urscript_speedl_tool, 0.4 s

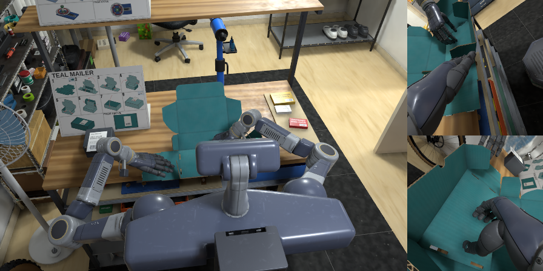R 54 1039 906, -1 100 1, -100 -1 -7, 57, tips 16 11 124, 20 83 126, 4 84 126, -12 84 121, -28 86 109. L -244 1008 774, -5 100 0, -94 -5 -35, 29, tips 56 -104 74, 27 -142 99, 4 -154 102, -18 -144 98, -40 -123 85. Base. Camera 1926, -2 71 71, 100 2 0

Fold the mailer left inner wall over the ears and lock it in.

speedl(in_tool([0.000, 0.000, 0.000, 0.00, 0.00, 0.00]), a=5) # right
rq_move(105) # right
set_thumb([0.000, 0.000, 0.000]) # right
set_index([0.000, 0.000, 0.000]) # right
set_middle([0.000, 0.000, 0.000]) # right
set_ring([0.000, 0.000, 0.000]) # right
set_little([0.000, 0.000, 0.000]) # right
speedl(in_tool([0.001, 0.199, 0.052, 0.42, -0.26, -0.29]), a=5) # left
rq_move(177) # left
set_thumb([0.000, 0.000, 0.000]) # left
set_index([0.000, 0.000, 0.000]) # left
set_middle([0.000, 0.000, 0.000]) # left
set_ring([0.000, 0.000, 0.000]) # left
set_little([0.000, 0.000, 0.000]) # left
set_base([0.000, 0.000, 0.000])
